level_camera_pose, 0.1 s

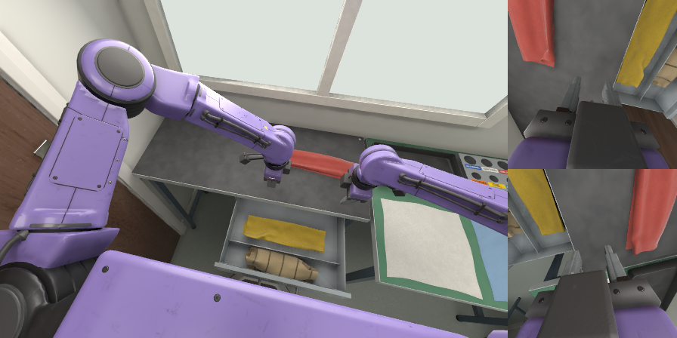R 294 610 285, 2 99 12, 22 -12 97, 45. L 64 609 346, 2 99 12, -22 12 -97, 43. Base. Head 12 58. Camera 1477, 0 85 53, 100 0 0
R573652321502599512522488597045 L516652336502599512478512403043 B500500500 E500500

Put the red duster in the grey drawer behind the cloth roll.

R580651335502600509522491597046 L523651351502600509478510403043
